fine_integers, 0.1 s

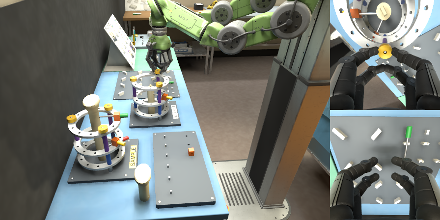R 469 -333 75, 0 0 -100, -3 100 0, 24, tips 18 -20 147, 18 20 146, -18 21 146, -18 -20 146. L 476 -75 173, 0 0 -100, 83 -55 0, 19, tips 18 17 145, 18 -18 146, -18 -5 141, -18 5 141. Base. Camera 524 857 564, -6 -84 -54, -100 8 0
46905,-33296,7470,-523,31397,-66,2432,1833,-2044,14666,1842,1988,14634,-1842,2057,14630,-1842,-2025,14634,47630,-7544,17302,-27663,-14873,-65,1946,1780,1749,14550,1842,-1797,14578,-1842,-499,14107,-1842,502,14112,0,0,0

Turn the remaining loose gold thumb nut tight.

46908,-33288,7474,-521,31396,-76,2480,1833,-2075,14679,1842,2021,14644,-1842,2091,14639,-1842,-2055,14643,47045,-6922,17230,-30334,-8136,-56,442,1780,149,13950,1842,603,13578,-1842,801,13407,-1842,-798,13412,3,6,-1
